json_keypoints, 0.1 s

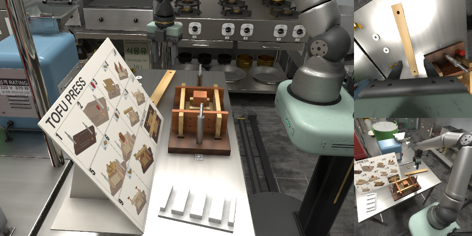R 532 -94 133, 0 0 -100, -95 31 0, 57. Camera 443 861 522, 4 -83 -55, -100 -5 1
{"arm": {"points": [531.7, -94.7, 253.0, 568.1, -106.4, 132.9, 494.9, -82.4, 133.1]}}

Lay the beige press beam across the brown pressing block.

{"arm": {"points": [542.3, -111.7, 249.0, 579.8, -119.2, 128.9, 504.4, -103.7, 129.1]}}
